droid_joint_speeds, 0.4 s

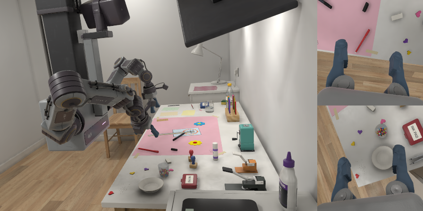R joints 143 40 51 131 22 -24 116, 306 -47 255, 4 61 -79, 98 -19 -10, 72. L joints 169 59 43 137 83 -31 148, 282 297 265, 18 6 -98, -12 -99 -8, 72. Torso joints 423. Base. Camera 551 -1021 612, -18 95 -24, 98 16 -9

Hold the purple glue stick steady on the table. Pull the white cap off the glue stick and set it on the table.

[0.01, 0.01, -0.01, 0.00, 0.01, -0.01, -0.01, 0.00, -0.01, -0.01, 0.01, 0.01, -0.02, 0.00, 0.02, 0.00, 0.000, -0.001, 0.279, 0.000]
